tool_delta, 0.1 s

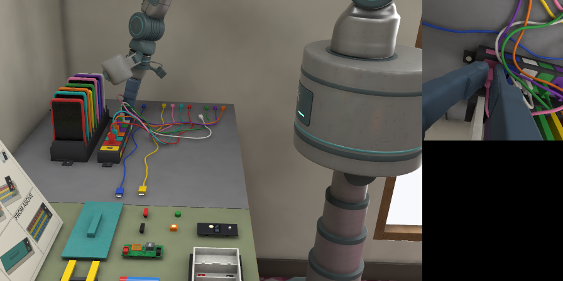R -226 492 1317, -24 97 -5, -1 -5 -100, 8. Base. Camera 539, 2 40 91, 100 -4 0

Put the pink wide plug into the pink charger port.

R501500501500500500510 B500500500
